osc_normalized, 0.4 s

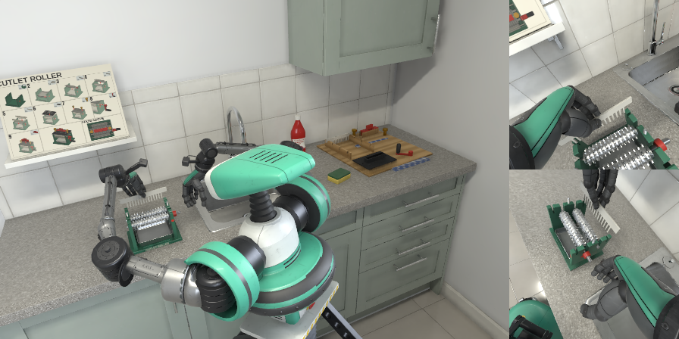R 453 -119 1049, -31 22 -93, 95 6 -30, 59, tips 15 9 124, 21 84 126, 4 84 125, -12 84 121, -27 86 109. L 640 -30 1085, -8 -32 -94, -80 58 -13, 0, tips 15 -40 124, 21 -55 125, 4 -53 126, -13 -50 121, -27 -50 109. Base. Camera -453 695 1805, 54 -70 -47, -82 -58 -7

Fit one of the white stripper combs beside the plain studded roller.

[0.000, 0.000, 0.000, 0.000, 0.000, 0.000, -0.24, 0.000, 0.000, 0.000, 0.000, 0.000, 0.000, 0.000, 0.000, 0.000, 0.000, 0.000, 0.000, 0.000, 0.000, 0.000, 0.003, -0.001, -0.061, 0.001, 0.000, -0.061, 1.00, 0.000, 0.000, 0.000, 0.000, 0.000, 0.000, 0.000, 0.000, 0.000, 0.000, 0.000, 0.000, 0.000, 0.000, 0.000, 0.000, 0.000, 0.000]
